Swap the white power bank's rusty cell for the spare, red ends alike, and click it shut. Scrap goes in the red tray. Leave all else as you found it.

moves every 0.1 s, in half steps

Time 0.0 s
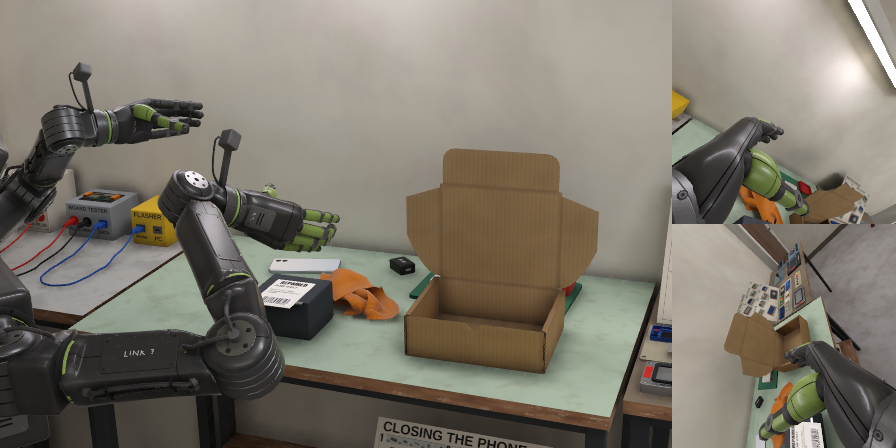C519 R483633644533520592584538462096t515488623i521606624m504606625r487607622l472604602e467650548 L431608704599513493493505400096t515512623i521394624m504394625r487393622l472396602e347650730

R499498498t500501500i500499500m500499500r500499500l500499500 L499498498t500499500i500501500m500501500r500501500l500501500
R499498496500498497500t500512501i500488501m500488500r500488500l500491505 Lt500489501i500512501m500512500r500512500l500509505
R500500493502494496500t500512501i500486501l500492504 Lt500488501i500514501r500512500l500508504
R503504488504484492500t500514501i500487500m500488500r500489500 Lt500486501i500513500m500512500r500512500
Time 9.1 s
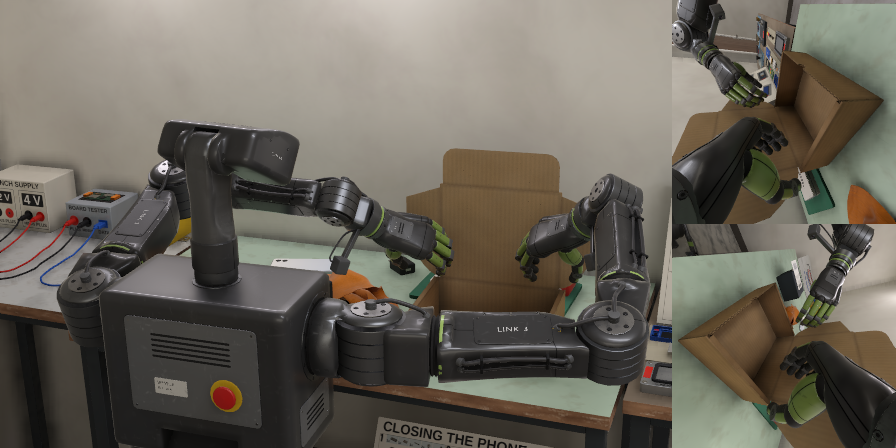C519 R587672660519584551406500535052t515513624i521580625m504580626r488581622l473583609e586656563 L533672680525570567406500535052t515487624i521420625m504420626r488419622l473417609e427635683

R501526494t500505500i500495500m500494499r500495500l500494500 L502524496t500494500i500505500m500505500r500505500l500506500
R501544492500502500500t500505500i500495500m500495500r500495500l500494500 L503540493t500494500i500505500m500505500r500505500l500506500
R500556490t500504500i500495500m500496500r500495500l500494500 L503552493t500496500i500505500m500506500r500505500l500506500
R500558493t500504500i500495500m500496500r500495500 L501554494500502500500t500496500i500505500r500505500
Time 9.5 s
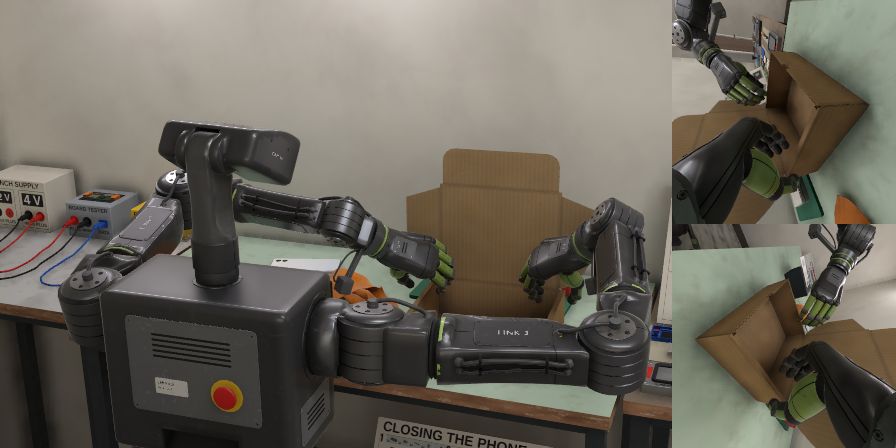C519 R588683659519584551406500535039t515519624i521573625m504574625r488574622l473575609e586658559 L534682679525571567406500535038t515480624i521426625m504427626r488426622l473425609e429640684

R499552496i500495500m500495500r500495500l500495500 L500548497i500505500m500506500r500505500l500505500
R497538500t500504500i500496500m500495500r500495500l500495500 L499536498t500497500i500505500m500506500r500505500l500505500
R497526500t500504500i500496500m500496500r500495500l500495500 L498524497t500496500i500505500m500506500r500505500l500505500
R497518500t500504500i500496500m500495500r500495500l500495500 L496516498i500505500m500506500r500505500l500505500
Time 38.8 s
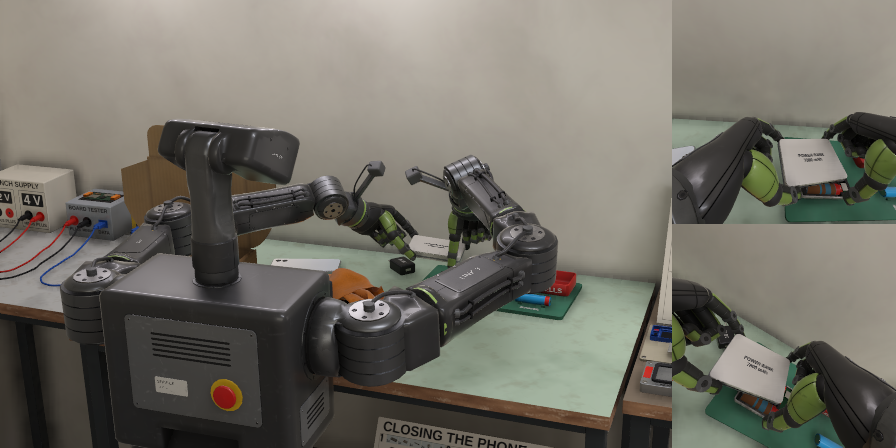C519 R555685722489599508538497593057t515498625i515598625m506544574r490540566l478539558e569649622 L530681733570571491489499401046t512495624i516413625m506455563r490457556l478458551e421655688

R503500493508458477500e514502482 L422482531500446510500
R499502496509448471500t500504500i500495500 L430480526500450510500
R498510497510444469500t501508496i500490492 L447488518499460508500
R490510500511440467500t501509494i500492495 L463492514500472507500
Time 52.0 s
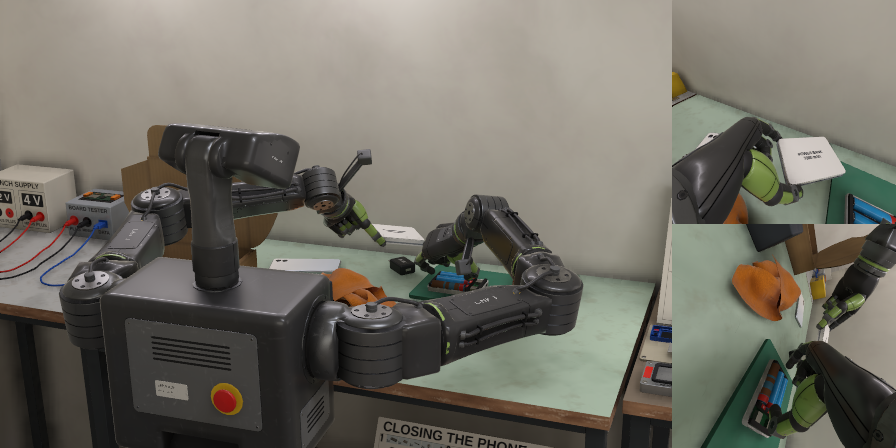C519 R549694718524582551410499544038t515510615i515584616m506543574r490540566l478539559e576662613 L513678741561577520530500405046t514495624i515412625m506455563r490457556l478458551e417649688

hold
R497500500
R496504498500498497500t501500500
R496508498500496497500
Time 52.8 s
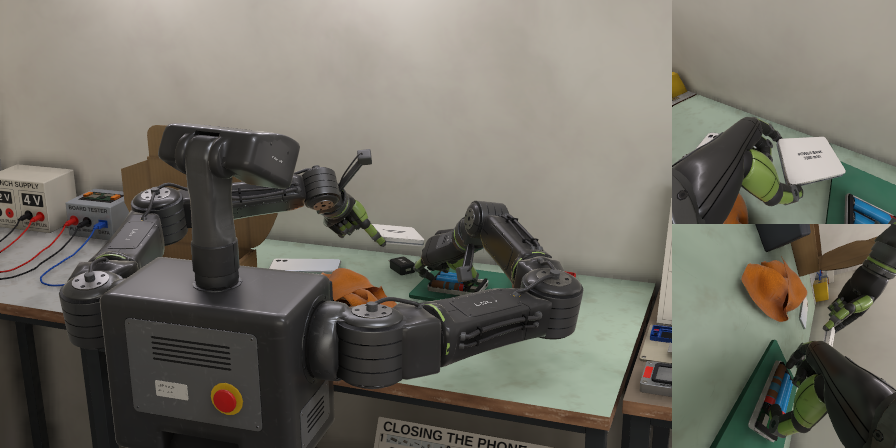C519 R549697718524582552409500542038t515510615i515584616m506543574r490540566l478539559e576664613 L513678741561577520530500405046t514495624i515412625m506455563r490457556l478458551e417649688

R497498500
R497496500
hold
hold
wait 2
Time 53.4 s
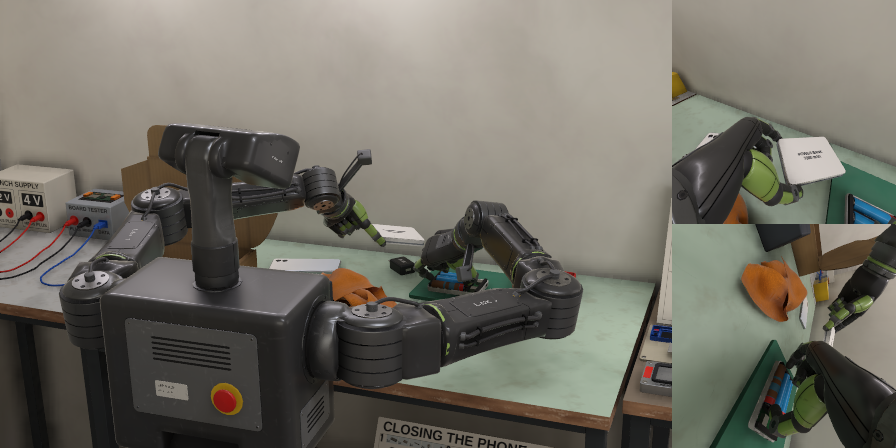C519 R549697718524582552409500542038t515510615i515584616m506543574r490540566l478539559e576664613 L513678741561577520530500405046t514495624i515412625m506455563r490457556l478458551e417649688

R499498498
R499500498
R499502498t500503495i501495493
Rt500503499i500498500
Rt501506499i501494499m500500499r500500498l501500499
Rt501510500i501490500m500500497r500500497l501500497
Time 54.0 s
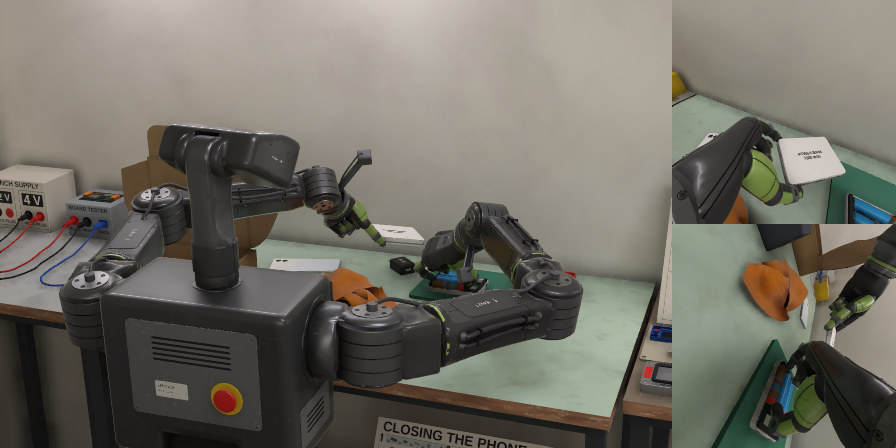C519 R549698718524582552409500542035t515512613i515581614m506543574r490540566l478539559e576664613 L513678741561577520530500405046t514495624i515412625m506455563r490457556l478458551e417649688

Rt501513497i502487496r500500497
R497500500m500500497r500500497l501500497
Rm500500497r500500497
Rm500500497r500500497l500500498
Rm500500497r500500497l500500498
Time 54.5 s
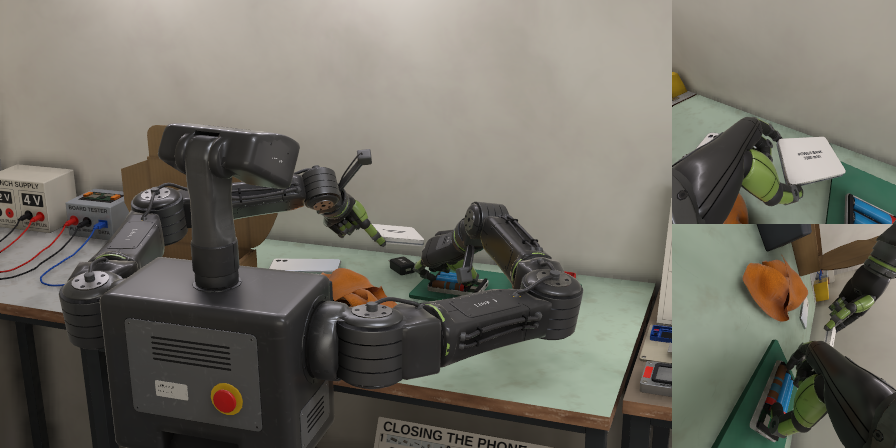C519 R549698718524582552409500542035t515512613i515581613m506543568r490540560l479539554e576664613 L513678741561577520530500405046t514495624i515412625m506455563r490457556l478458551e417649688

Rm500500497l500501498
Rm500500497r500501497l500501498
hold
R499498498m500501498l500501499
R499496498m500501498r499501499l500501499
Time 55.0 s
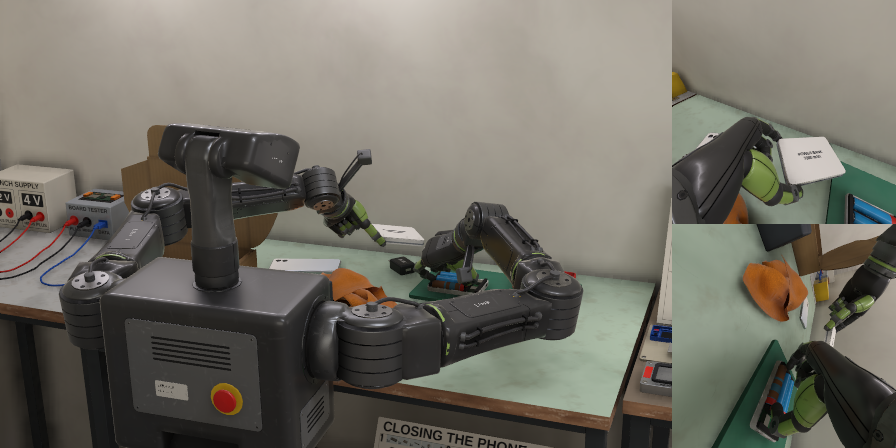C519 R549698718524582552409500542035t514512613i515581613m507544565r490541557l479541552e576664613 L513678741561577520530500405046t514495624i515412625m506455563r490457556l478458551e417649688

R497492500
R497488500
R497482500m500501499r500502499l500501499 Lt503472497
R499478498
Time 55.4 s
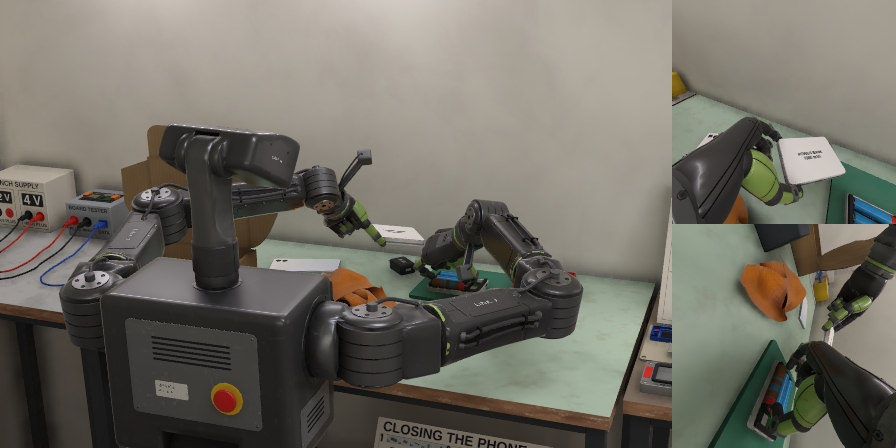C519 R549696718524582552409500542035t515512613i515581613m507545563r490542556l478542551e576663613 L513678741561577520530500405046t514495624i515412625m506455563r490457556l478458551e417649688

R499474498
R497472500
R496476498
R496478498
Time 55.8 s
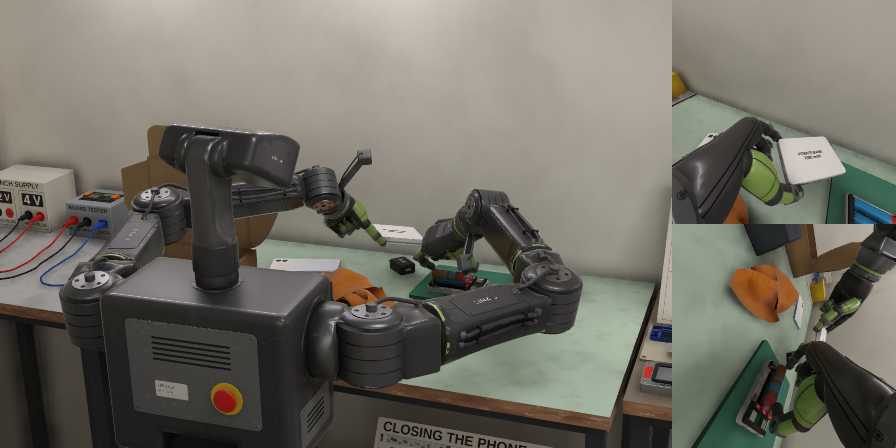C519 R549692718524582552409500542036t515512613i515581613m506545562r490543556l478542551e575661613 L513678741561577520530500405046t515495624i515412625m506455563r490457556l478458551e417649688

R497484500
R497490500
hold
hold
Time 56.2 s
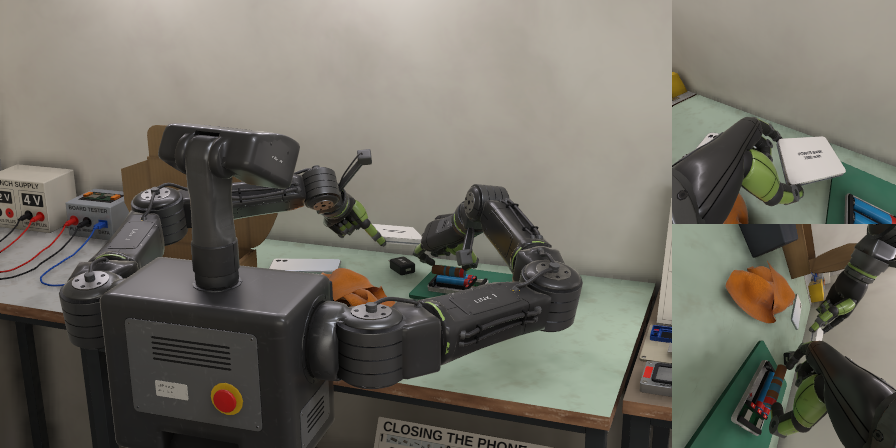C519 R549690718524582552409500542036t515512613i515581613m506545562r490543556l478542551e575661613 L513678741561577520530500405046t515495624i515412625m506455563r490457556l478458551e417649688

R499496498
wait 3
R522490499500504500500
R550482501500510500500
R577480501500518500500
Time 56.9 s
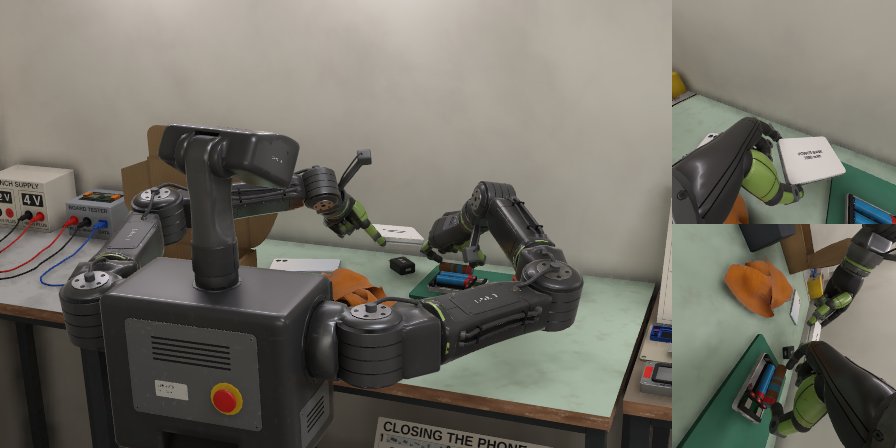C519 R554688718526582551411500545036t515512613i515581613m506545562r490543556l478542551e576660613 L513678741561577520530500405046t515495624i515412625m506455563r490457556l478458551e417649688

R596486503500524500500e506488491 Le503502500
R604492504502528499500
R604498504502528499500
R601502504501528502500
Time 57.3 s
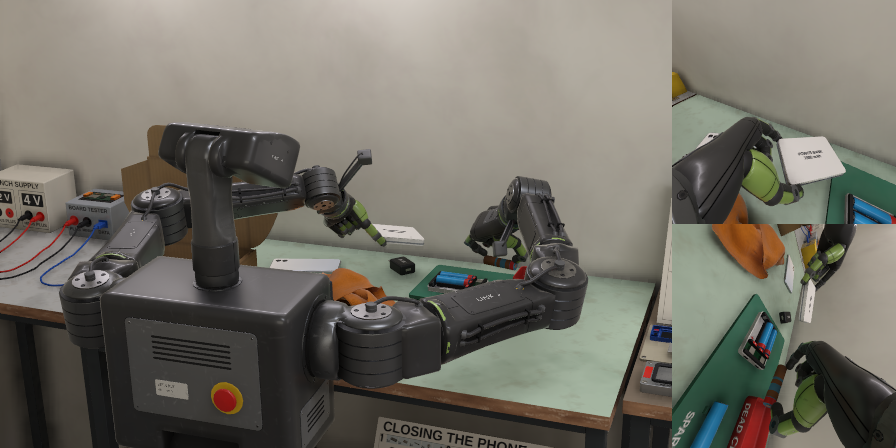C519 R577687719535582546421500561036t515512613i515581613m506545562r490543556l478542551e577659611 L513678741561577520530500405046t515495624i515412625m506455563r490457556l478458551e417649688

R594504504501528502500
R570502504502520499500
R543500501500512497500
R523498498500506497500
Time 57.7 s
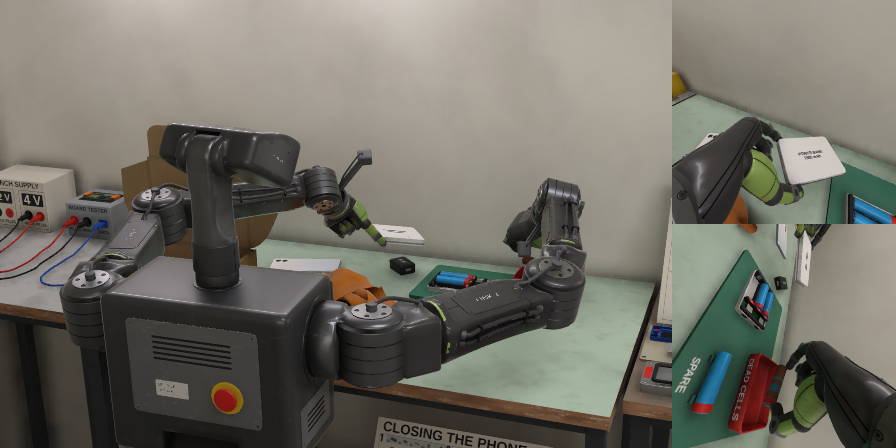C519 R593688720541582540431499573036t515512613i515581613m506545562r490543556l478542551e576659613 L513678741561577520530500405046t515495624i515412625m506455563r490457556l478458551e417649688

R512496499500504500500
hold
hold
hold
hold
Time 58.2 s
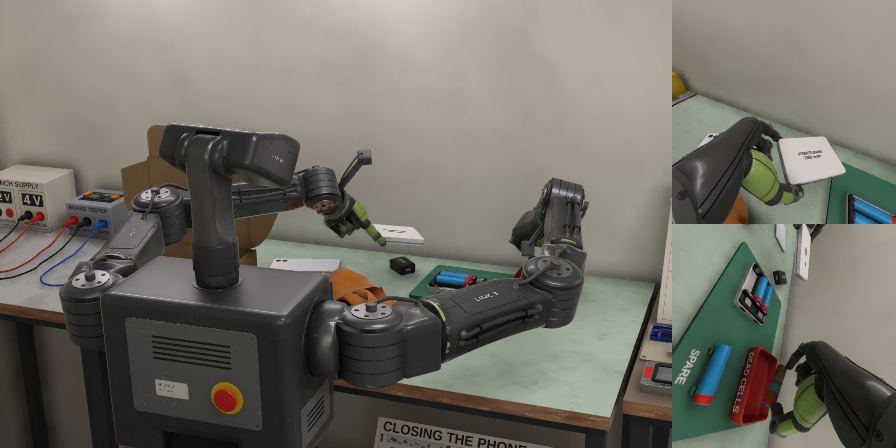C519 R595688720542582539433499574036t515512613i515581613m506545562r490543556l478542551e575659613 L513678741561577520530500405046t515495624i515412625m506455563r490457556l478458551e417649688

Lt501472497
hold
hold
R499520498
R500542497502500499500e504518495
